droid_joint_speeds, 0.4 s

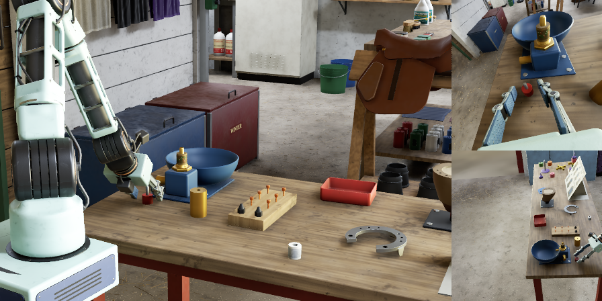R joints -46 34 -31 138 -14 -41 -154, 532 165 851, 73 24 -64, 31 -95 -1, 54. Torso joints 298. Base. Camera -882 -935 1470, 82 50 -27, 52 -85 1

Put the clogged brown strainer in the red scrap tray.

[0.01, -0.51, -0.05, -0.12, -0.14, 0.61, 0.15, 0.61, 0.000, 0.000, 0.000, 0.000]
